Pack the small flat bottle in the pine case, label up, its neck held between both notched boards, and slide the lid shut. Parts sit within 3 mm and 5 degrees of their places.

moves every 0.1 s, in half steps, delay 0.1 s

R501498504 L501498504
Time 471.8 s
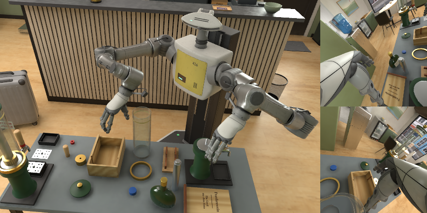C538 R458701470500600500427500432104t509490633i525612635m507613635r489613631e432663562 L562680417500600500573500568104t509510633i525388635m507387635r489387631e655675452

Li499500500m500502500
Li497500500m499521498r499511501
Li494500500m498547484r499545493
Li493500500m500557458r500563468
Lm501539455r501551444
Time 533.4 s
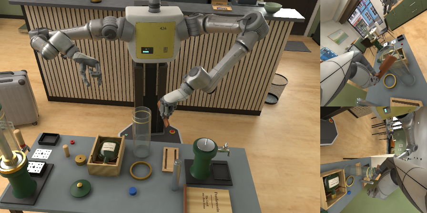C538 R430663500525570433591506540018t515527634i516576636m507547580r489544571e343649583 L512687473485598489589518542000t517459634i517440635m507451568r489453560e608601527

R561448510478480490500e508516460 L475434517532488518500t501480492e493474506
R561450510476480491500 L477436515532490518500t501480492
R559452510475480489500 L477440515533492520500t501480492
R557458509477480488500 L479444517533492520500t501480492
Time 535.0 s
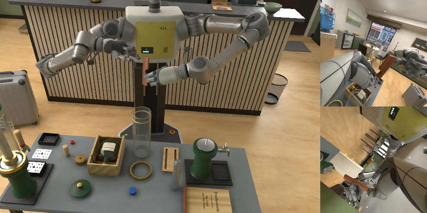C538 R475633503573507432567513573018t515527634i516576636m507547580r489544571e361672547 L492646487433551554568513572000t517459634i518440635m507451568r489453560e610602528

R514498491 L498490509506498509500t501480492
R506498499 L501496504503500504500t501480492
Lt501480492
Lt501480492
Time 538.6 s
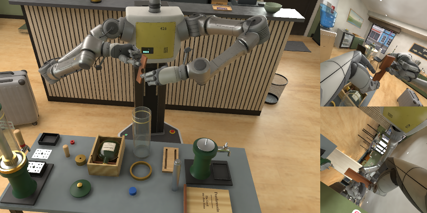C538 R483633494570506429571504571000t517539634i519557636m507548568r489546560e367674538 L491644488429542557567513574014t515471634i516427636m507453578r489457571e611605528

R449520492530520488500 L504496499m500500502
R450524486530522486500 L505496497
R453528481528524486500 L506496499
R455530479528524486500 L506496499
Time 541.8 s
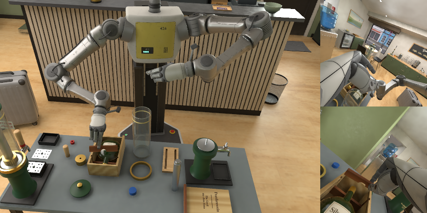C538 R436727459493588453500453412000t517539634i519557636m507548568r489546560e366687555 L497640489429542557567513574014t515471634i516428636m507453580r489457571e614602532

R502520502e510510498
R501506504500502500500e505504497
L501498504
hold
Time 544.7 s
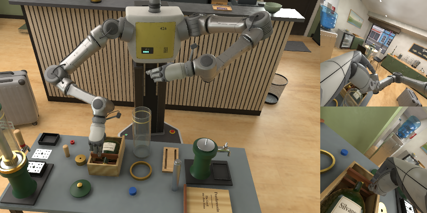C538 R436736456493599490494490401000t517539634i518557636m507548568r489546560e371683542 L497640489429542557567513574014t515471634i516428636m507453580r489457571e615602532

R500530498510500498500
R502532502
R500526502
R500518502500500500500e505504497
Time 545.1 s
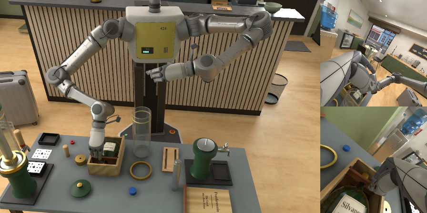C538 R436742455494600496494496400000t517539634i518557636m507548568r489546560e373685541 L497640489429542557567513574014t515471634i516428636m507453580r489457571e615602532

R500508502
hold
hold
Rt502511496i502489496
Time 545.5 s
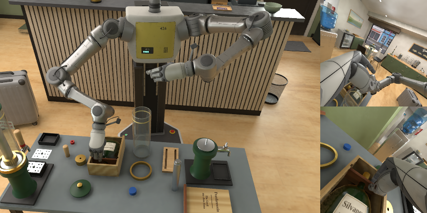C538 R436744455494600496494496400000t517539634i518557636m507548568r489546560e373685541 L497640489429542557567513574014t515471634i516428636m507453580r489457571e615602532

Rt500499500i500499500
Ri500501500
hold
Rt500500499i500501500
Rt500499500
Rt499496500i499507499m500500501r500500501
Rt499492500i498515498m500499506r500498505
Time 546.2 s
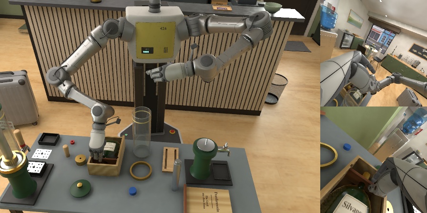C538 R436744455494600496494496400001t516536634i518558636m507548568r489546560e373685541 L497640489429542557567513574014t515471634i516428636m507453580r489457571e615602532

Rt499491500i498521498m500499504r500499506
Rt499495500i499509500m500499507r500499506
R500498502t500499500i500500501m500500506r500499506
Rt500502500i500495500
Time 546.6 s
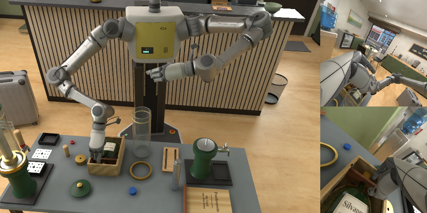C538 R436744455494600496494496400017t515528634i516576635m507547573r489545566e373685541 L497640489429542557567513574014t515471634i516428636m507453580r489457571e615602532

Ri500497500r500499503
Rm499500502
R500490502
R500478502m500500502
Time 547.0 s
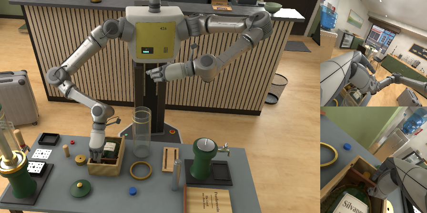C538 R436744455494600496494496400014t515529634i516572635m507547579r489543571e373685541 L497640489429542557567513574014t515471634i516428636m507453580r489457571e615602532

R500462502
R500452502
R502450502
R502456502
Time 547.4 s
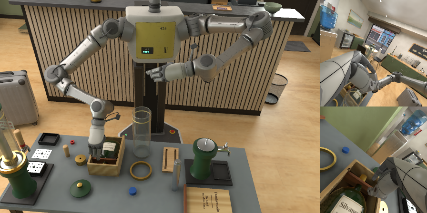C538 R436738456494600496494496400013t515529634i516572636m507547580r489543571e372682540 L497640489429542557567513574014t515471634i516428636m507453580r489457571e615602532

R500470502
R500486502
hold
hold
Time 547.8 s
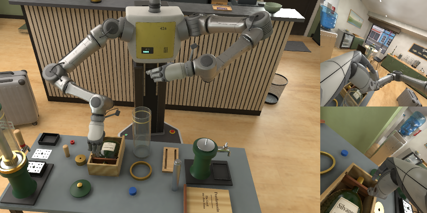C538 R436732455494600496494496400013t515529634i516572636m507547580r489543571e370680539 L497640489429542557567513574014t515471634i516428636m507453580r489457571e615602532

B501500501
B507497510
R502498502 B518492525
B531486542
B540483555
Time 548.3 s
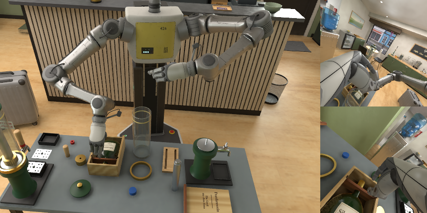C538 R440731451494600496497495400013t515529634i516572636m507547580r489543571e372680531 L500640487428543554564513576014t515471634i516428636m507453580r489457571e616602533

B545481562
B545481561
B540483555
B531487544
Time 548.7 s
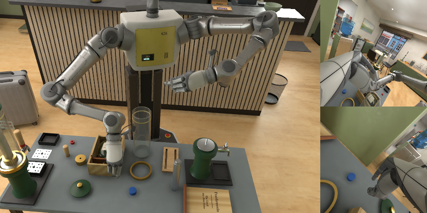C538 R465732424495600496514496401013t515529634i516572636m507547580r489543571e384680493 L517641469419542542551512585014t515471634i516428636m507453580r489457571e624602535

B519492527
hold
hold
hold
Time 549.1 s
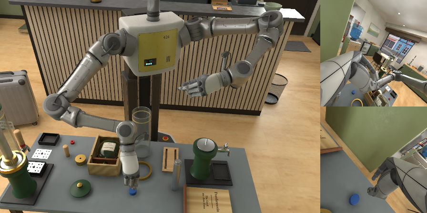C538 R480732413495600495522496403013t515529634i516572636m507547580r489543571e393679474 L528640462416542534543512589014t515471634i516428636m507453580r489457571e629601538

hold
hold
hold
hold
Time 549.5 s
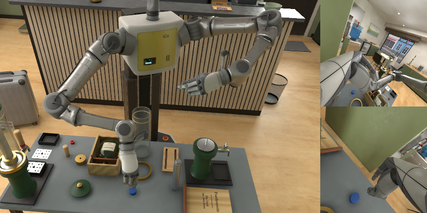C538 R479732414495600495522496403013t515529634i516572636m507547580r489543571e393680475 L527640463416543534543513589014t515471634i516428636m507453580r489457571e628602538

hold
hold
hold
R509498502496494499500t500499500i500501500
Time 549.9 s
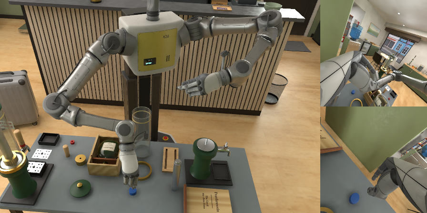C538 R479732414495600495522496403013t515529634i516572636m507547580r489543571e392680475 L527640463416543534543513589014t515471634i516428636m507453580r489457571e628602538

R517498503489486496500t499496500i500505500
R527500505484480493500t499493500i500507500
R533502503482474489500
R539504502481470488500
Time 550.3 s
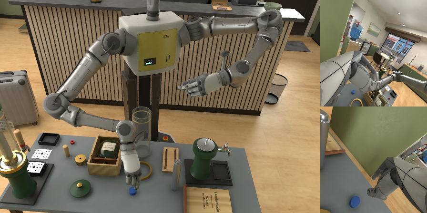C538 R482732413499599488530489405020t514526634i516576636m507547580r489543571e392681476 L527640463416542534543513589014t515471634i516428636m507453580r489457571e628602538

R542508504481470488500
R546508503483468485500
R545508501483468485500
R545508499485466485500
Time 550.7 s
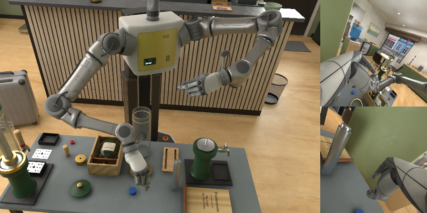C538 R492733413511597476548474416024t514523634i516579636m507547580r489543571e391685479 L527640463416542534543513589014t515471634i516428636m507453580r489457571e628602538

R547510501489466484500
R549510498491466486500
R551510498493464485500
R553510497493464487500
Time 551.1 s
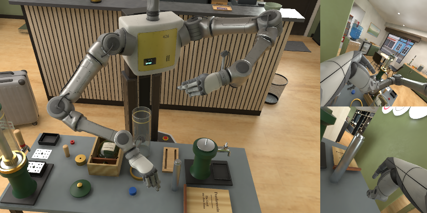C538 R502736413526592473564462433024t514523634i516579636m507547580r489543571e393688481 L527640463416543534543513589014t515471634i516428636m507453580r489457571e628602538

R555510497496464489500
R555510497500462490500
R556508495502462491500
R556508493503462493500
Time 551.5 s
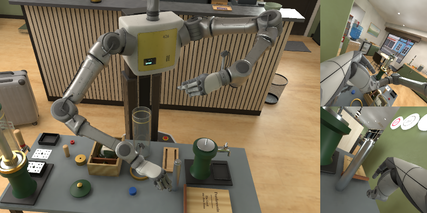C538 R514738412540589479576455453024t514523634i516579636m507547580r489543571e400687475 L527640463416543534543513589014t515471634i516428636m507453580r489457571e628602538

R558510494503462495500
R558508492504462499500
R558508492507464503500e597444435
R554508493507466505500
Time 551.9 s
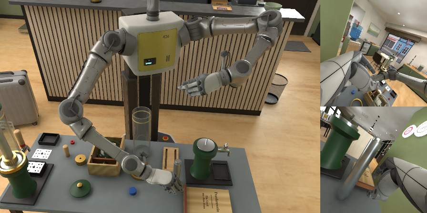C538 R525741411547588491583453471024t514523634i516579636m507547580r489543571e413676462 L527640463416543534543513589014t515471634i516428636m507453580r489457571e628602538

R546512497506468507500
R532514498503476505500
R516518499501488504500
R504512501500496502500
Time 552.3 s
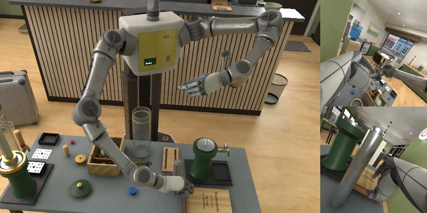C538 R536744410544590507590457492024t514523634i516579636m507547580r489543571e431669454 L528640463416542534543513589014t515471634i516428636m507453580r489457571e628601538

R498504502
hold
hold
R501506504t500503500i500498500
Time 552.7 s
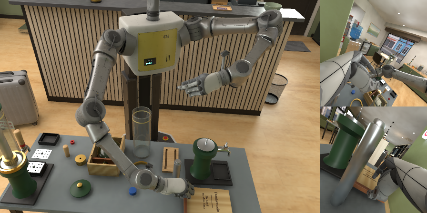C538 R537746410543590508590457494024t514523634i516579636m507547580r489543571e434670453 L527640463416543534543513589014t515471634i516428636m507453580r489457571e628601538

R501514504t501506500i500494500
R498520502
R498522502t501505500i500494500
R498522502t501504500i500494500
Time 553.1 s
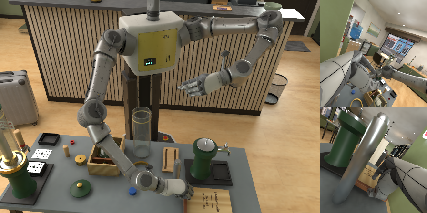C538 R537748410543590508590457494018t515527634i516575636m507547580r489543571e435672454 L527640463416542534543513589014t515471634i516428636m507453580r489457571e628602538

R500518502t500504500i500494500
R500514502t500504500i500494500
R498510502t501504500i501494500
Rt501504500i501494500
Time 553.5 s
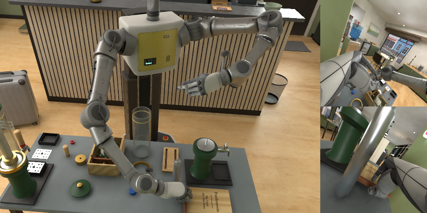C538 R537753410543590508590457494008t516532634i516567636m507547580r489543571e438675455 L527640463416542534543513589014t515471634i516428636m507453580r489457571e628601538

Rt501504500i501494500
Rt501504500i500499499
Rt501514495i502484494m500500498r500500499
Rt503529487i506470485m500500496r500500497
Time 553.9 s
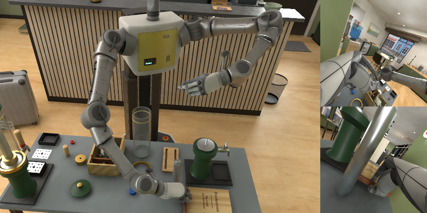C538 R537754410543590508590457493003t516536635i517563636m507547580r489543571e438676456 L527640463416542534543513589014t515471634i516428636m507453580r489457571e628601538

Rt505540479i509459476
Rt505539480i509461476m500500497r500500497
Rt505538480i509460476m500500497r500500497
Rt505538480m500500497r500500497
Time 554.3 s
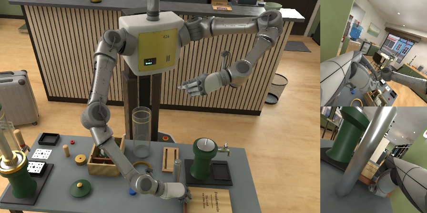C538 R537754410543590508590458493000t517538633i517561635m507547576r489543567e438676456 L527640463416542534543513589014t515471634i516428636m507453580r489457571e628601538

Rt505538480m500500497r500500497
R498498502t504537480m500500497r500501497
Rt504537481m500500497r500501497
Rt504537481i509459475m500500497
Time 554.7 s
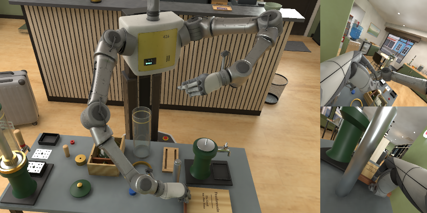C538 R537754410543590508590457493000t517539633i517561635m507547572r489544563e438676456 L527640463416542534543513589014t515471634i516428636m507453580r489457571e628601538

Rt504537481m500500497r500501498
Rt504537481m500501497
Rt504537481i509460475r500501499
R498488502t504537481r500502499
R498474502t504537481
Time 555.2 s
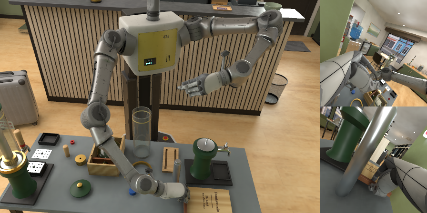C538 R537754410543590508590458493000t517539633i517561635m507548568r489545561e438676456 L527640463416542534543513589014t515471634i516428636m507453580r489457571e628601538

R498452502t504537481
R498432502t504537481
R500416502t504537481
R500404502t504537481
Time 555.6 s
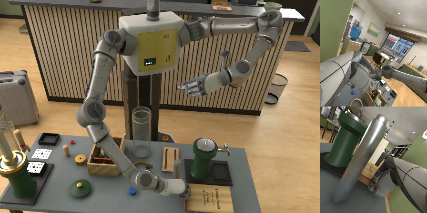C538 R536746410543590508590458493000t517539633i517561635m507549568r489547560e433670453 L527640463416542534543513589014t515471634i516428636m507453580r489457571e628602538

R500398502t504537481
R498396502t504537481
R499396504t504536481
R500396502t504536481
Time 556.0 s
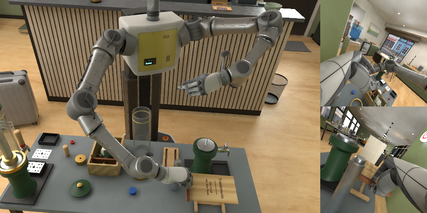C538 R536726410543590508590458493000t517539633i517561635m507549568r489547560e427655450 L527640463416542534543513589014t515471634i516428636m507453580r489457571e628602538

R500400502t504536481
R500406502t504536481
R498422502t504536481i509459475
R500440502t503536481
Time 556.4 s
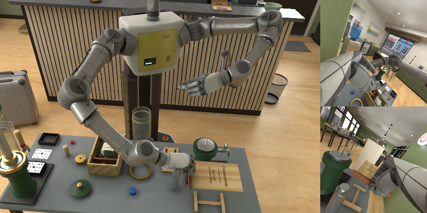C538 R536705410543590508590458493000t517539633i517561635m507549568r489547560e423640448 L527640463416542534543513589014t515471634i516428636m507453580r489457571e628602538

R501464504t503536481
R500482502t503536482
Rt503536481
Rt503536481
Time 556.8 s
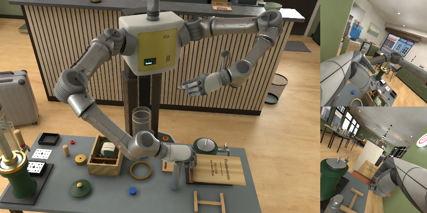C538 R536697410543590508590458493000t517539633i517561635m507549568r489547560e422634448 L527640463416542534543513589014t515471634i516428636m507453580r489457571e628602538

Rt503536481
R499498504t503536481 B498500497
Rt503536481 B490500488
Rt503536481i509459474 B478500475
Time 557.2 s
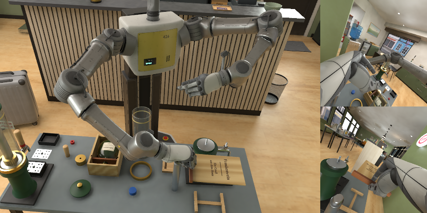C538 R535697410543590508590458493000t517539633i517561635m507549568r489547560e422634448 L527640463416542535544513589014t515471634i516428636m507453580r489457571e628601538

Rt503536481 B466501462
Rt503536481 B457501450
Rt503536481 B448502439
Rt503536481 B441502431
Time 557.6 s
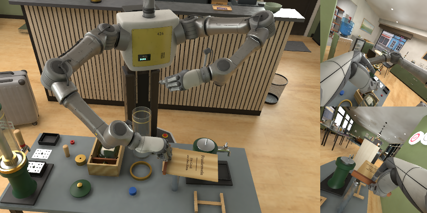C538 R508697420543590503589458482000t517539633i517561635m507549568r489547560e403633468 L506640474421542545554513583014t515471634i516428636m507453580r489457571e618601536

Rt503536481 B436503426
Rt503536481 B434503423
Rt503536482 B434504422
Rt503536482 B435504423
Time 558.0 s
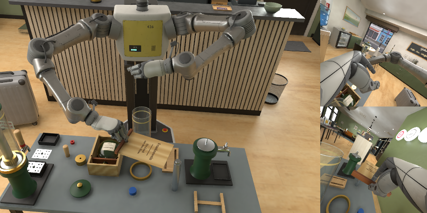C538 R463697445543590493583458463000t517539633i517561635m507549568r489547560e372634513 L472640498433543561571512569014t515471634i516428636m507453580r489457571e596601534

Rt503536482 B439503428
Rt503536482 B445502435
Rt503536482 B452502444
Rt503536482 B461501455
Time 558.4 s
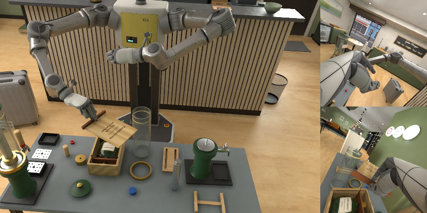C538 R427697478541590484574457447000t517539633i517561635m507549568r489547560e351634564 L447640528447543573583513554014t515471634i516428636m507453580r489457571e574602537

Rt502536482 B472500467
Rt502536482 B484500481
Rt502536482
Rt502536482
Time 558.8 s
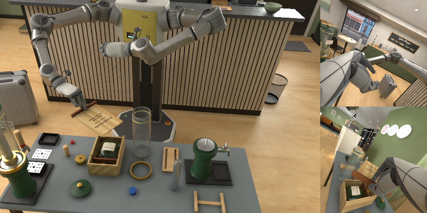C538 R414697493539590481569457441000t517539633i517561635m507549568r489547560e345634590 L438640541453543577588513547014t515471634i516428636m507453580r489457571e564602541

Rt502536482
Rt502536482i509458474
Rt502536482
Rt502536482
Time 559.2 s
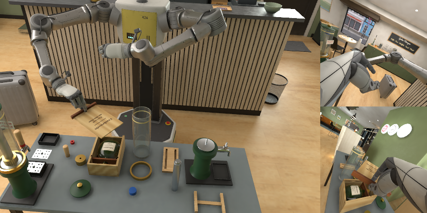C538 R414697492539590481569458441000t517539633i517561635m507549568r489547560e345634590 L439640540453542577588513547014t515471634i516428636m507453580r489457571e564602541

Rt502536482
Rt502536482
Rt502536482
Rt502536482
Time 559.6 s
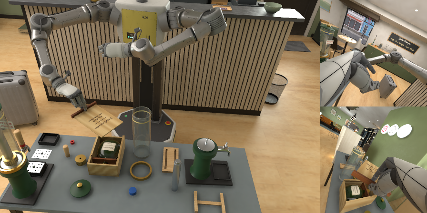C538 R414697492539590481569458441000t517539633i517561635m507549568r489547560e345634590 L439640540453542577588513547014t515471634i516428636m507453580r489457571e564601541

Rt502536482
R508508519498506498500t502536482
R516524540497514495500t502536482
R525542564496522493500t502536482
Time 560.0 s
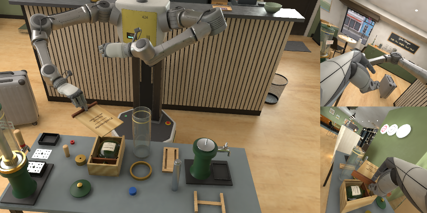C538 R416698494539590480567457440000t517539633i517561635m507549568r489547560e344635591 L439640540453542577588513547014t515471634i516428636m507453580r489457571e564601541

R530552580494526493500t502535482
R537560590493530493500t502535482
R539560592493530493500t502535482
R541560594495530495500t502536482
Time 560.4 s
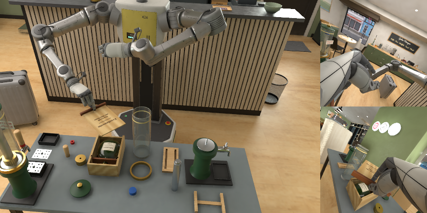C538 R422710510538587469552452429000t517539633i517561635m507549568r489547560e336655606 L439640540453542577588513547014t515471634i516428636m507453580r489457571e564602541

R541560592497532496500t502536482e522634587
R541560592499532496500t502535482
R543560591500530498500t502535482
R543560591500530498500t502535482
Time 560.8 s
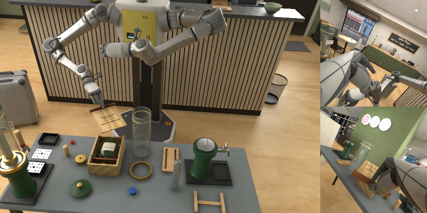C538 R430722529532586459533450420000t517539633i517561635m507549568r489547560e339683626 L439640540453542577588513547014t515471634i516428636m507453580r489457571e564602541

R545560591502530500500t502535482e564604583
R543558589504530499500t502535482e567588578
R541554583504528499500t502535482e570576574
R532544557504522499500t501535482
